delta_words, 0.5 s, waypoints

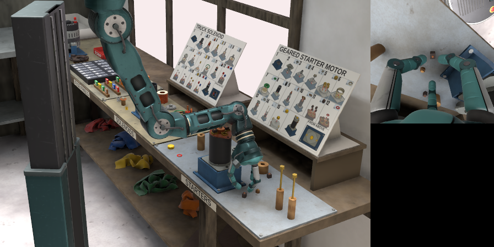R 196 908 1569, 0 100 0, -53 0 85, 54, tips 0 -22 152, 19 11 152, -54 31 153. Base. Camera 951, 0 40 92, 100 0 0

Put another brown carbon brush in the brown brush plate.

R down 25 tipaway 0 close 1t500500500i500500500m499500500
